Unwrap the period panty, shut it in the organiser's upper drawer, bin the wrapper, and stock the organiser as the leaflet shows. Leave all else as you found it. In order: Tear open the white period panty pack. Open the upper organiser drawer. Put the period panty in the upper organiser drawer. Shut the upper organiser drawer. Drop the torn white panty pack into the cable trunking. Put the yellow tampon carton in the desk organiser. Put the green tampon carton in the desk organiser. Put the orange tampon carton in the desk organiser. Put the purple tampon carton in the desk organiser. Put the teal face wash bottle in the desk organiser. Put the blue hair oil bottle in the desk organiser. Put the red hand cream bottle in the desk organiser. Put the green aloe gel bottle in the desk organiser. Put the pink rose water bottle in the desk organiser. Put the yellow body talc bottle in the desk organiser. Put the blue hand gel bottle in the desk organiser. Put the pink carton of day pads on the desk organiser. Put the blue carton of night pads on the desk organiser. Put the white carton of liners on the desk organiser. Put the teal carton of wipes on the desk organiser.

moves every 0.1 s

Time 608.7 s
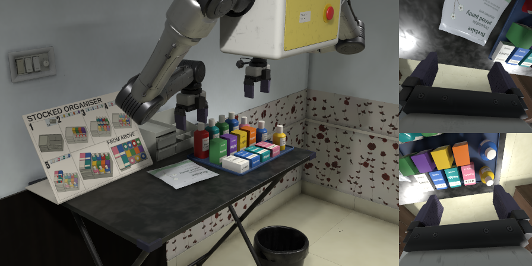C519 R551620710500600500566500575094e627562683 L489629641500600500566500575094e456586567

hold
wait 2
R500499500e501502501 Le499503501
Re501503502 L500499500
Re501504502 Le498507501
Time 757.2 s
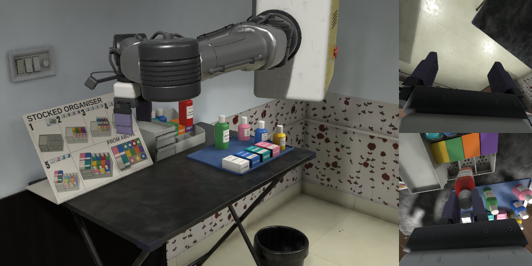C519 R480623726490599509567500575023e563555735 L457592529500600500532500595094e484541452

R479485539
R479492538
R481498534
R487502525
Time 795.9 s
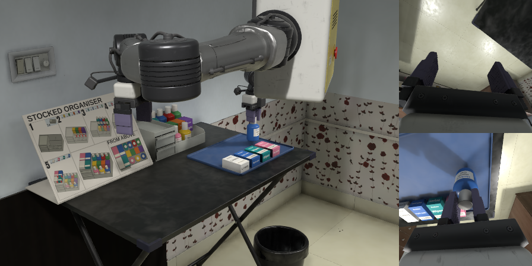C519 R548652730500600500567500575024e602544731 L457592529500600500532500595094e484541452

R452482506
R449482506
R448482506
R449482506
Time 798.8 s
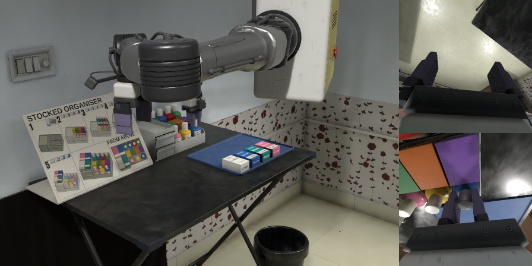C519 R489658738500600500566500575027e560571731 L457592529500600500532500595094e484541452

hold
R500500500
hold
hold
R501494500
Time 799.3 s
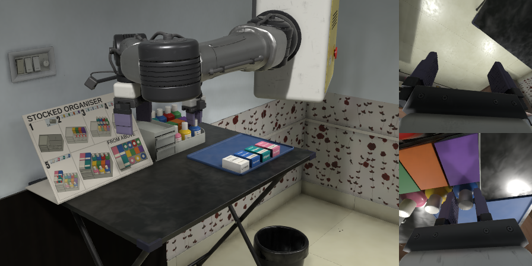C519 R489658738500600500566500575031e560571731 L457592529500600500532500595094e484541452

R502487499
R510482495
R520481490500500500528
R533489484
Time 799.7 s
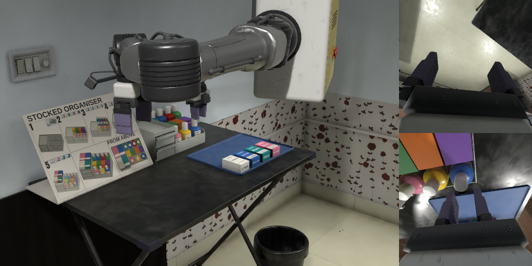C519 R494651735500600500566500575031e566566733 L457592529500600500532500595094e484541452

R543498480
R548505477
R549509476
R549510476
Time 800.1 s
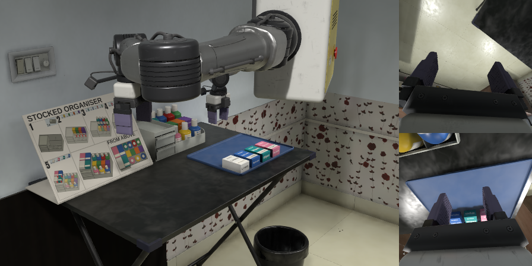C519 R517652724500600500566500575059e581560734 L457592529500600500532500595094e484541452

R549510476
R549510477
R550511477
R549510476
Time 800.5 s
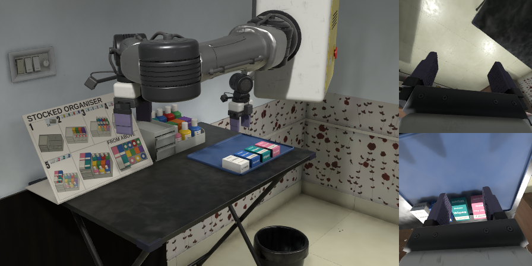C519 R538657714500600500566500575059e592554733 L457592529500600500532500595094e484541452

R549510476
R546510477
R543509479
R532506485500501500500
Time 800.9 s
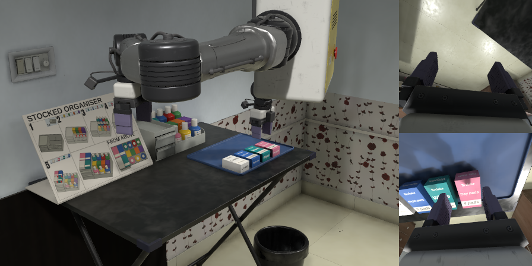C519 R558661704500600500566500575059e598550732 L457592529500600500532500595094e484541452

R521504490
R510502495
hold
hold
hold
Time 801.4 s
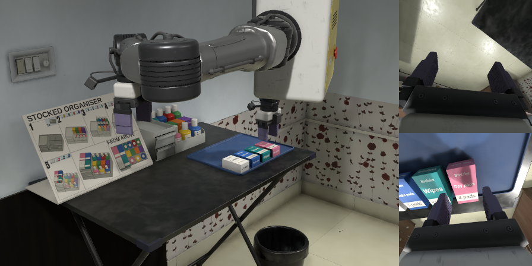C519 R562662702500600500567500574059e600549732 L457592529500600500532500595094e484541452

hold
R499504500
R499508500
R500513500
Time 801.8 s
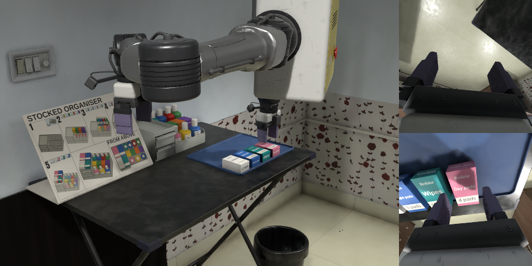C519 R561664702500600500567500574059e599551732 L457592529500600500532500595094e484541452

R500516500
R500517500
R500516499
R500512500
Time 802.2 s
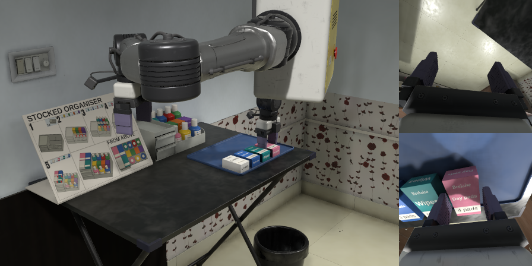C519 R561671702500600500567500574059e596557732 L457592529500600500532500595094e484541452

R500507500
hold
hold
R500500500500500500497
hold
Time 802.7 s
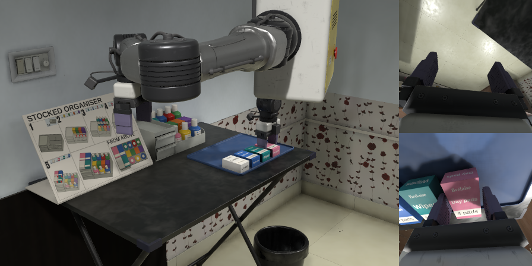C519 R561672702500600500567500574058e595558732 L457592529500600500532500595094e484541452

hold
R500500500500500500497
hold
R500500500500500500497
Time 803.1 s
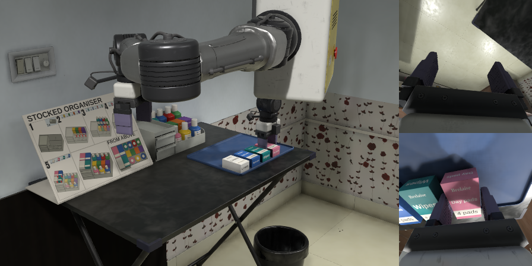C519 R561672702500600500567500574050e595558732 L457592529500600500532500595094e484541452

hold
R500500500500500500497
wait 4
R498495500
R496489500
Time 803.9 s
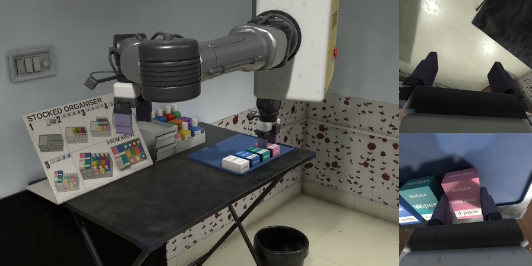C519 R561672702500600500567500574049e596558732 L457592529500600500532500595094e484541452

R489479500
R481472501
R470472501
R460476501
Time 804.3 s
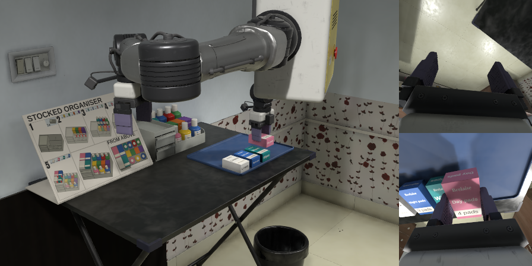C519 R555662702500600500567500574049e597553732 L457592529500600500532500595094e484541452

R452480500500499500500
R449484500e478513503
R448486501e473514503
R448486502e471512503
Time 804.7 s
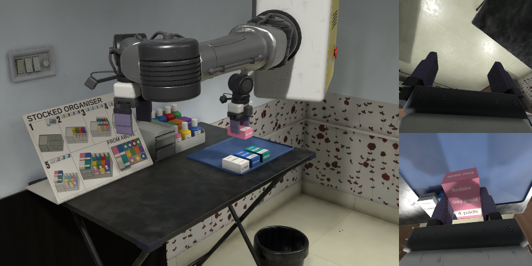C519 R531653703500600500566500575049e588557734 L457592529500600500532500595094e484541452

R449486501e470515501
R449485501e469514500
R449486501e467513499
R448486501e465512498
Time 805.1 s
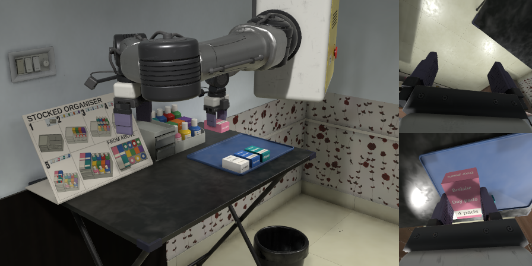C519 R509647704501600500566500575049e574563734 L457592529500600500532500595094e484541452

R448486500e463510497
R449487500
R449489501
R448492501
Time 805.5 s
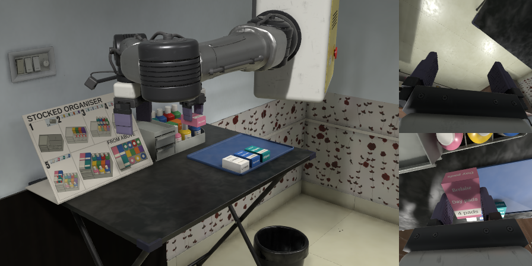C519 R486641704501600500566500575049e558568732 L457592529500600500532500595094e484541452

R447496501
R447499501
R447500501
R447500501e455504479
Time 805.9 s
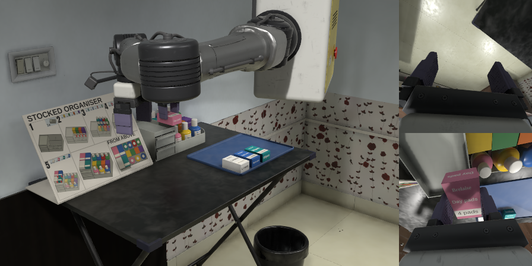C519 R463640705501600500566500575049e538572725 L457592529500600500532500595094e484541452

R450500501e455503477
R454500501e461502477
R466501501
R479500501
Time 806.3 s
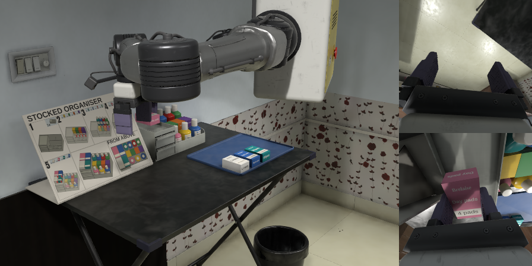C519 R443640705501600499566500575049e521573716 L457592529500600500532500595094e484541452

R490500501
hold
hold
hold
hold
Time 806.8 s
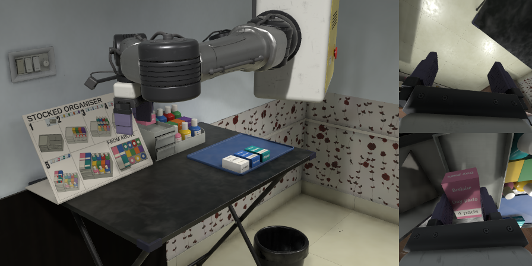C519 R440640705500600500566500575049e519573714 L457592529500600500532500595094e484541452

R497500503
R494500507
R488500511
R485502513
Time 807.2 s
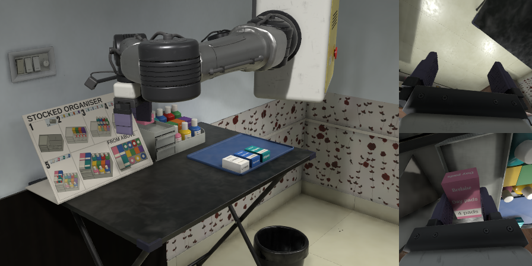C519 R439640707500600500566500575049e517573712 L457592529500600500532500595094e484541452

R486507512501500501500
R489513510
R493516506
R495515501500500500500
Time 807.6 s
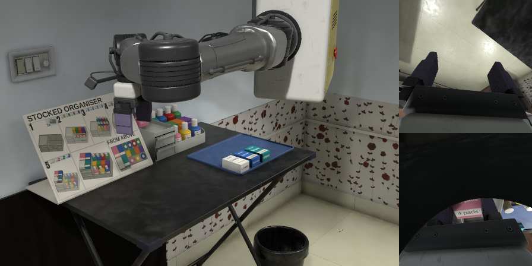C519 R433645712500600500566500575049e511576706 L457592529500600500532500595094e484541452

R497510500
R497505500500500500507
hold
hold
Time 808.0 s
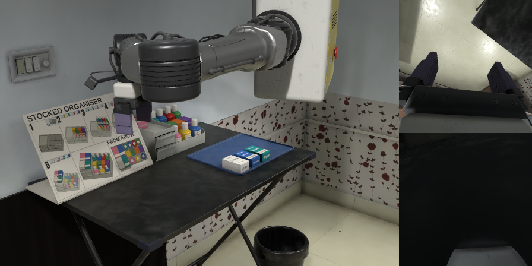C519 R432648712500600500566500575049e509577704 L457592529500600500532500595094e484541452

hold
hold
R500500500
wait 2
R500494500
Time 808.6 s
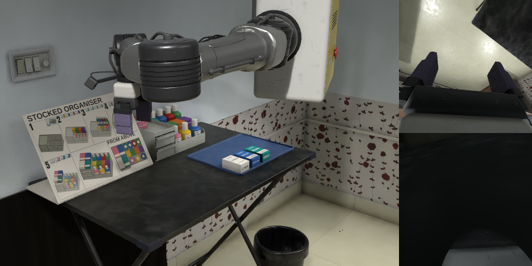C519 R432648712500600500566500575056e509577704 L457592529500600500532500595094e484541452

R501487499
R505478498
R512474497500500500503
R524481493e525489526
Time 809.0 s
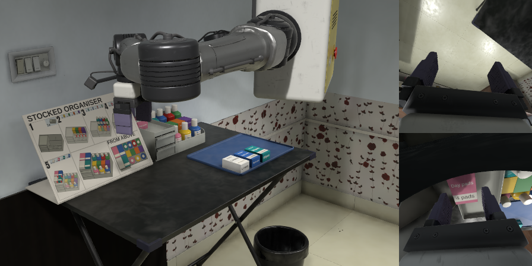C519 R435639711499600501566500575056e514574710 L457592529500600500532500595094e484541452

R535492489e532493528
R543503486e537499526
R548509484e539502523
R549512484e539502520
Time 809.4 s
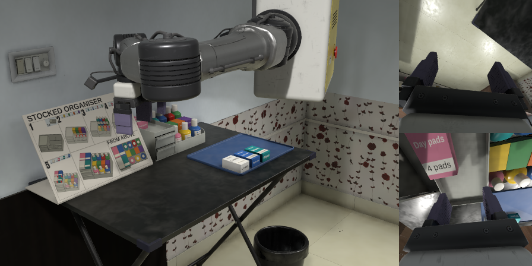C519 R454640704499600501566500575059e529572721 L457592529500600500532500595094e484541452

R549513484e537502517
R549513484
R550512484
R549512484
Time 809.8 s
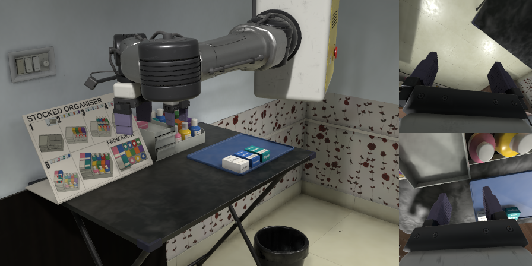C519 R473644698500600501566500575059e545573727 L457592529500600500532500595094e484541452

R548513484
R548513484
R549513484e527497506
R549513484
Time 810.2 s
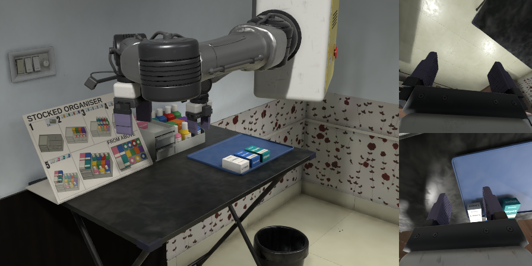C519 R497651690500600501566500575059e559572731 L457592529500600500532500595094e484541452

R548512485
R548513484
R548513484
R548513484
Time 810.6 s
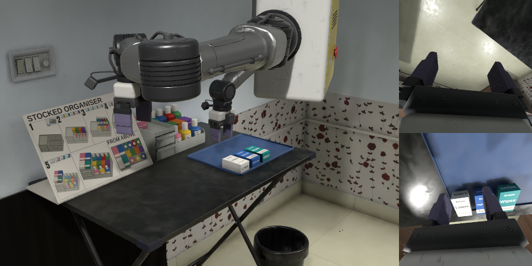C519 R518656683500600501566500575059e571572732 L457592529500600500532500595094e484541452

R548512485
R546511485
R542511486
R530508490
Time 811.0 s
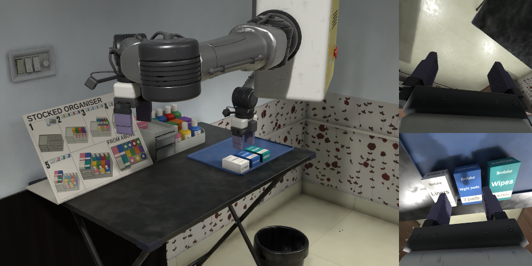C519 R538661677500600500566500575059e580572731 L457592529500600500532500595094e484541452

R519505494
R509502497e501498501
hold
hold
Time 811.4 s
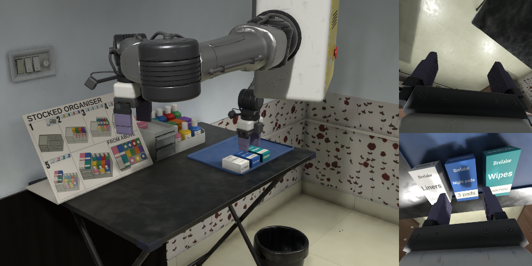C519 R541662675500600500566500575059e582572731 L457592529500600500532500595094e484541452

hold
R500505500
R500510500500501499500
R500515500
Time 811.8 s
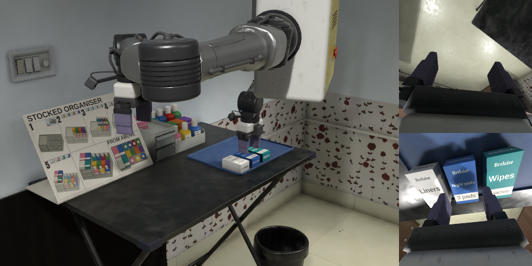C519 R541665675501600500567499574059e581573731 L457592529500600500532500595094e484541452

R500518500499500500500
R500515500
R500509500
R500504500
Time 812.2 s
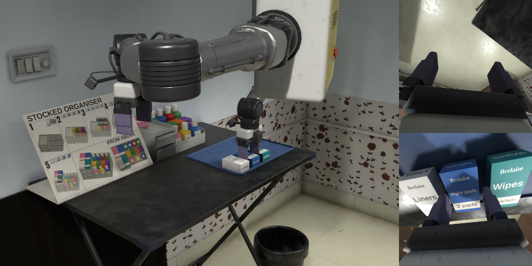C519 R541670675500600500567500574059e580577730 L457592529500600500532500595094e484541452

hold
hold
R500500500500500500497
hold
hold
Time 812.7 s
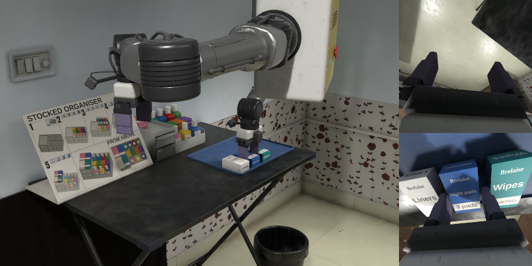C519 R541670676500600500567500574056e580577730 L457592529500600500532500595094e484541452

R500500500500500500497
hold
R500500500500500500497
hold
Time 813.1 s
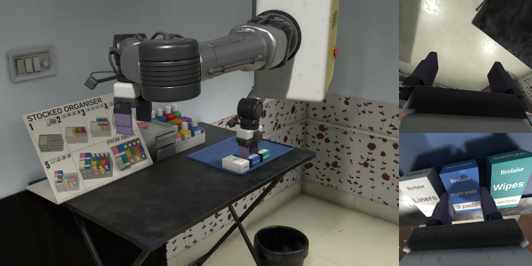C519 R541670675500600500567500574050e580577730 L457592529500600500532500595094e484541452

R500500500500500500497
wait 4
R499495500
R496488501
R489479505
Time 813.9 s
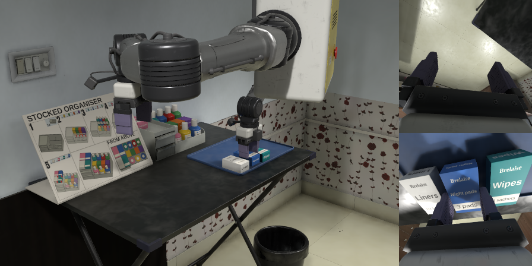C519 R540668676500600499567500574049e580575730 L457592529500600500532500595094e484541452

R480471509
R470469513
R463472515
R458476517
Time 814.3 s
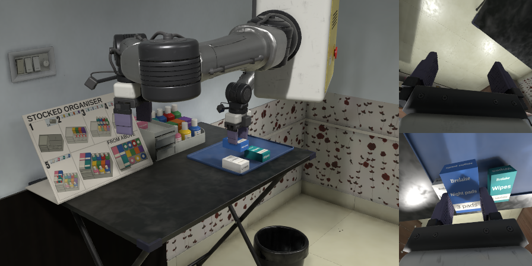C519 R528656681500600499567500574049e578570732 L457592529500600500532500595094e484541452

R454479518e479494502
R453481519
R453481519
R454481519
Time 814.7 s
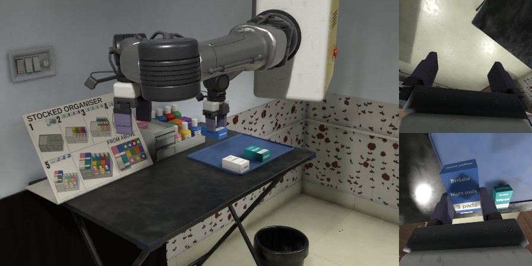C519 R508647689500600499567500574049e569568733 L457592529500600500532500595094e484541452

R454481519
R453483519
R452485520
R452489520e467500494
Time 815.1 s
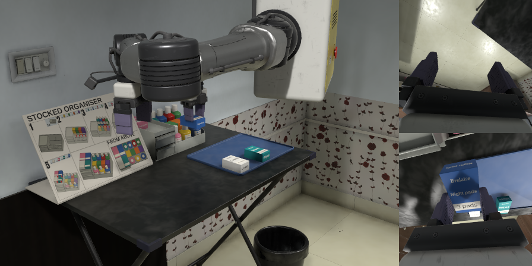C519 R488639698501600499567500574049e558568732 L457592529500600500532500595094e484541452

R451492520e466499493
R451494520
R451495520
R453496519
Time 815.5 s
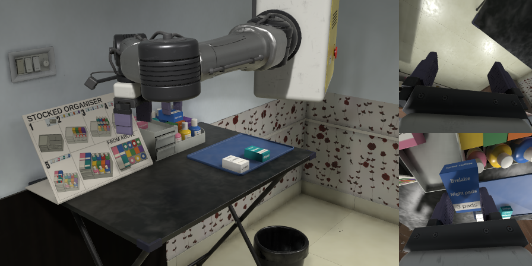C519 R466636707501600499567500574049e542569727 L457592529500600500532500595094e484541452

R457496518
R468497514
R480499509
R491501504
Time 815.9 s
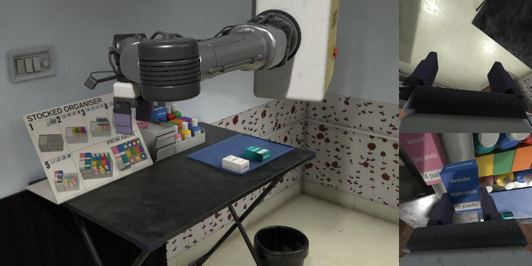C519 R451635713501600499567500574049e530570722 L457592529500600500532500595094e484541452

hold
hold
hold
R497500503
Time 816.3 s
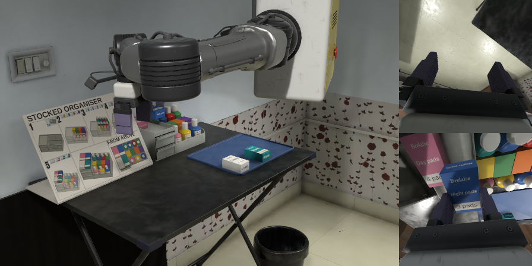C519 R451635713500600499567500574049e530570722 L457592529500600500532500595094e484541452

R493500506
R488500510501500500500
R485502513
R486508512
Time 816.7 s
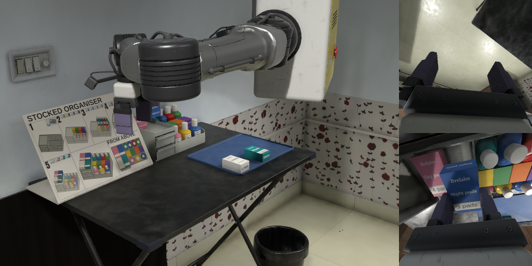C519 R445636718500600500567500574049e525571719 L457592529500600500532500595094e484541452

R489514509
R494519506
R497519503
R498513501
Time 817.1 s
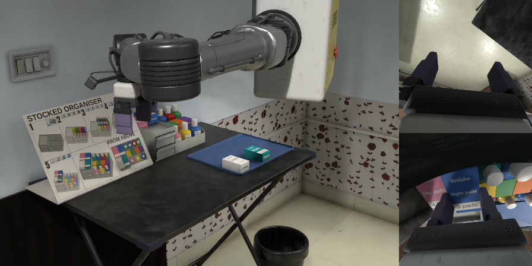C519 R443644720501600500567500574049e521574715 L457592529500600500532500595094e484541452

R499507501500500501507
R500503501
hold
hold
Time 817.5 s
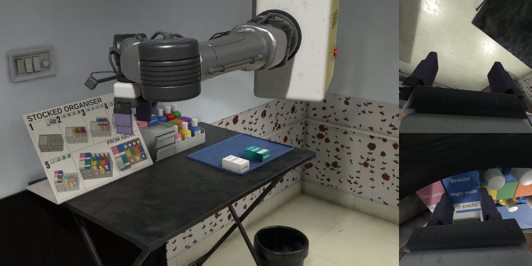C519 R443645721500600500567500574051e521575714 L457592529500600500532500595094e484541452

R499500500
Re498497500
hold
hold
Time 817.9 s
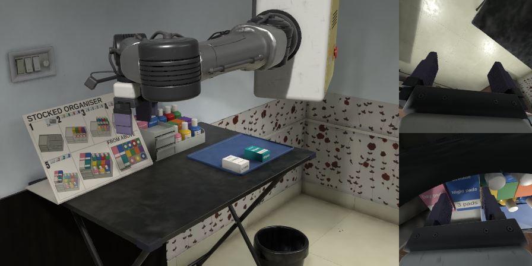C519 R442645721500600500567500574056e520574714 L457592529500600500532500595094e484541452

hold
R503496499
R506491496500500500503
R514490491
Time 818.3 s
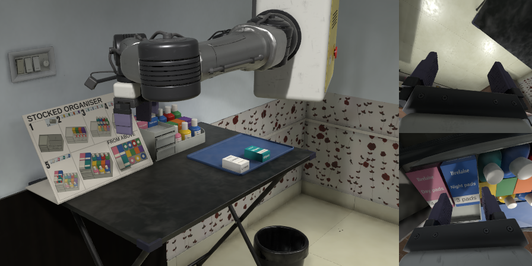C519 R444642719500600500567500574056e522573716 L457592529500600500532500595094e484541452

R524492485
R535498479
R541503474
R544507471e532498516
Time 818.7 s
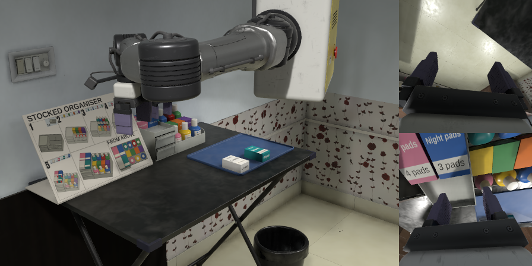C519 R460642709499600501567500574059e535573723 L457592529500600500532500595094e484541452

R545509471e529498513
R544509472
R544510471
R544512471
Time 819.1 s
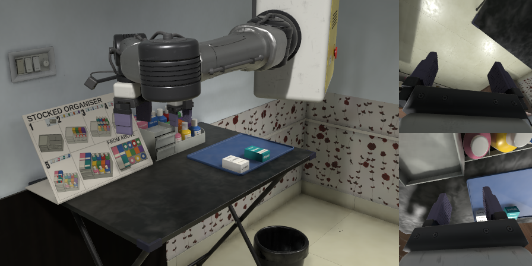C519 R479646696499600501567500574059e548573728 L457592529500600500532500595094e484541452

R544514472
R544515472
R543514472e518503502
R543514472500500499500e515504501
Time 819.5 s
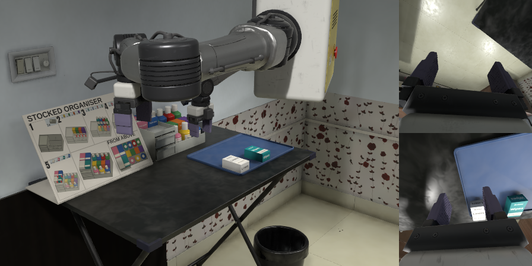C519 R496651686499600500567500574059e558575730 L457592529500600500532500595094e484541452

R543514473e515507500
R543514472e516509499
R543514473e515510497
R541514474e513511497
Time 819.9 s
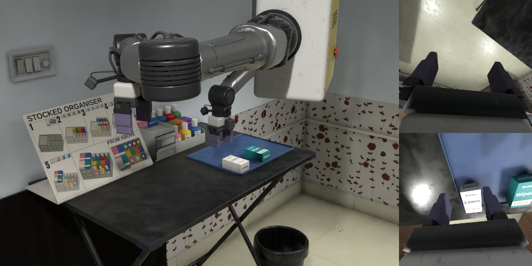C519 R515658673500600501567499574059e564578729 L457592529500600500532500595094e484541452

R537513476e511512496
R528509482e508509496
R518506488
R508503494
